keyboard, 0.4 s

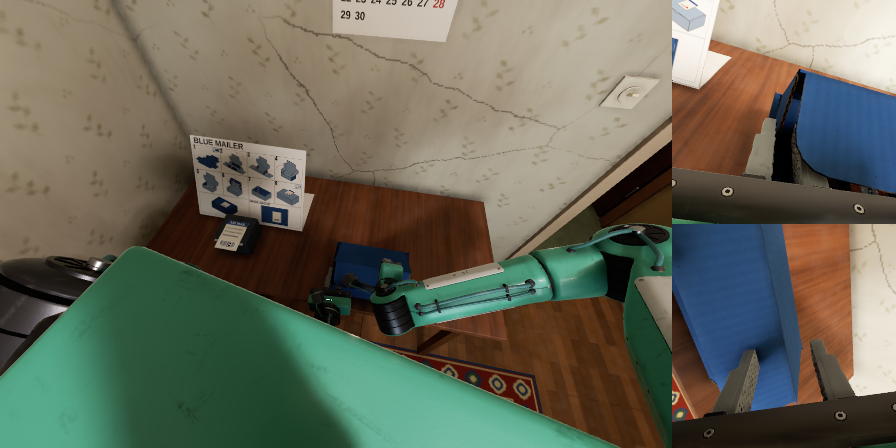R 136 644 295, 13 71 70, 13 -71 69, 48. L 2 717 327, 15 21 97, 99 -8 -13, 16. Base. Head 22 55. Camera 830, 0 82 58, 100 -1 0

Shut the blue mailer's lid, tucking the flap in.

R> f1 L> a10 r4 s12 k1
